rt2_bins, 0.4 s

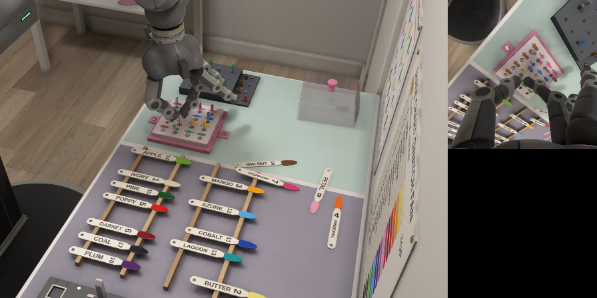R 502 58 62, 6 6 -100, 72 69 8, 4, tips 0 -15 176, 30 115 165, 0 12 178, -30 113 166. Base. Camera 799 -741 739, -18 71 -68, 96 26 3

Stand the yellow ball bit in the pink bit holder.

0 129 128 120 128 128 128 255 128 128 128 128 128 128 128 128 128 128 128 128 128 128 128
